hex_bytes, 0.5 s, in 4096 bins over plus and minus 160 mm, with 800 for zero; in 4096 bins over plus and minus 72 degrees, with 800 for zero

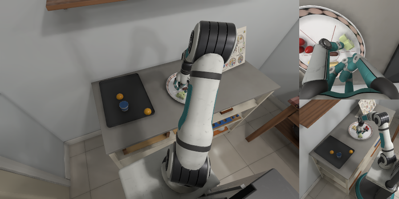R 213 708 643, 0 100 1, -79 0 61, 31, tips 0 -35 146, -20 7 92, 11 14 147, -11 15 147, 13 4 120. Base. Camera 1640, 0 79 61, 100 0 0

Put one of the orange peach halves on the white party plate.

8668927ED800800800B858008247FCB266F8A9C85788E7FF7998908014426C798B800800800
